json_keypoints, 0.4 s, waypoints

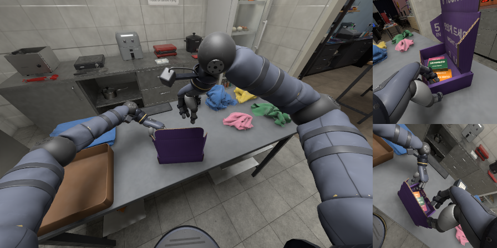R 454 -36 1136, -15 -7 -99, 88 45 -16, 29, tips 15 24 124, 24 69 125, 6 68 125, -10 40 66, -22 39 59. L 546 105 892, -41 -14 -90, -6 99 -13, 26, tips 15 -26 125, 24 -67 126, 6 -67 125, -10 -40 66, -21 -39 60. Base. Camera 132 -6 1417, 71 -5 -70, -7 -100 0
{"right": {"points": [471.4, -27.3, 1253.9, 432.1, -47.2, 1139.6, 475.3, -25.1, 1131.5], "thumb": [14.9, 24.4, 124.2], "index": [23.9, 68.5, 125.3], "middle": [5.9, 68.4, 125.3], "ring": [-9.7, 40.2, 65.7], "little": [-21.5, 39.4, 59.3]}, "left": {"points": [595.8, 121.1, 999.8, 545.1, 127.2, 888.9, 547.7, 81.9, 894.6], "thumb": [15.2, -26.3, 124.6], "index": [23.8, -66.8, 125.6], "middle": [6.2, -67.4, 124.8], "ring": [-9.9, -40.0, 66.2], "little": [-21.0, -38.7, 59.7]}, "base": [0.0, 0.0, 0.000]}

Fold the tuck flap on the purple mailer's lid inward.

{"right": {"points": [472.0, -3.1, 1234.8, 423.9, -6.6, 1122.2, 472.3, -3.7, 1112.3], "thumb": [14.7, 24.7, 123.8], "index": [23.6, 68.4, 124.8], "middle": [5.9, 68.0, 124.7], "ring": [-9.7, 40.2, 65.9], "little": [-21.3, 39.3, 59.3]}, "left": {"points": [596.0, 120.9, 1000.0, 545.4, 127.2, 888.9, 548.2, 81.7, 894.7], "thumb": [14.9, -26.2, 124.8], "index": [23.7, -66.9, 125.8], "middle": [6.1, -67.5, 124.8], "ring": [-10.0, -40.1, 66.2], "little": [-20.7, -38.6, 59.8]}}
